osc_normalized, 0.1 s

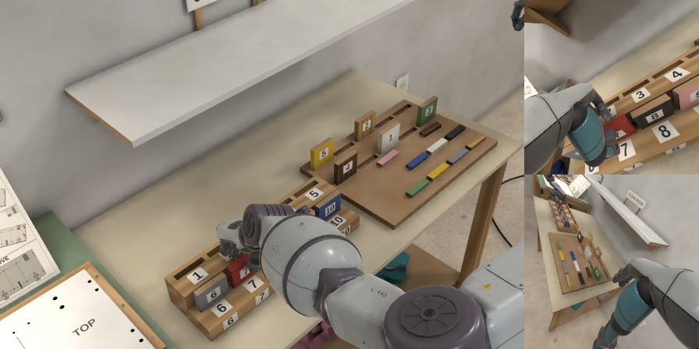R 508 -531 1081, 0 0 -100, 83 55 0, 119, tips 21 -14 152, 30 130 154, 6 130 155. L 741 496 850, 3 0 -100, -100 6 -3, 5, tips 24 -40 133, 27 -74 135, 8 -55 80. Base. Camera 98 1066 1824, 53 -55 -64, -75 -66 -7

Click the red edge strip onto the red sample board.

[0.000, 0.000, 0.000, 0.000, 0.000, 0.000, -1.00, 0.000, 0.000, 0.000, 0.000, 0.000, 0.000, 0.000, 0.000, 0.000, 0.002, -0.001, -0.016, 0.000, 0.000, 0.000, 1.00, 0.000, 0.000, 0.000, 0.000, 0.000, 0.000, 0.000, 0.000, 0.000, 0.000, 0.000, 0.000]
